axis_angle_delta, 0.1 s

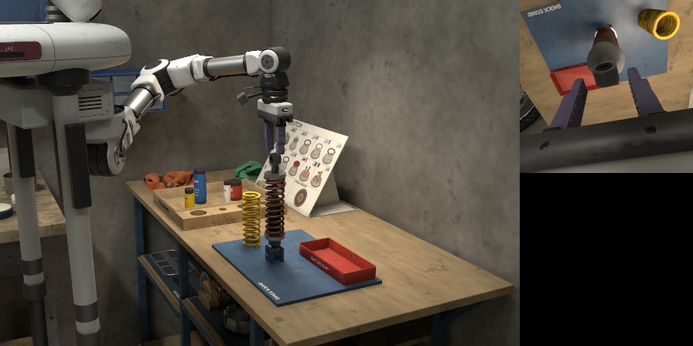R 662 -145 327, 1 0 -100, 23 97 0, 49. Camera -361 -1325 675, 61 75 -26, 77 -64 0

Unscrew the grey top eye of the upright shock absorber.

position: 0.0 0.0 -2.6; rotation: -0.33 0.82 -0.46 0.1; gripper: 4.2
